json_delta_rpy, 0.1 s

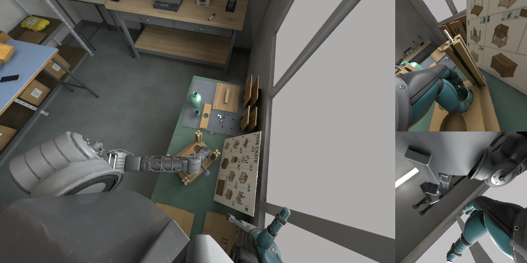R 255 -161 636, 67 20 72, -68 -23 70, 96, tips 15 -12 123, 21 106 124, 4 106 125, -13 107 122. L 345 120 79, -2 -4 -100, -96 -26 3, 36, tips 15 -22 124, 24 -73 125, 6 -73 125, -10 -43 56. Base. Head 45 69. Camera 200 39 942, 26 26 -93, 71 -71 0

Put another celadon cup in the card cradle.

{"left": {"grip": 0.36, "thumb": {"thumb_x": 0.0, "thumb_y": 6.6, "thumb_z": 1.0}, "index": {"index_x": 0.5, "index_y": -3.6, "index_z": 0.5}, "middle": {"middle_x": 0.0, "middle_y": -3.6, "middle_z": 0.5}}}
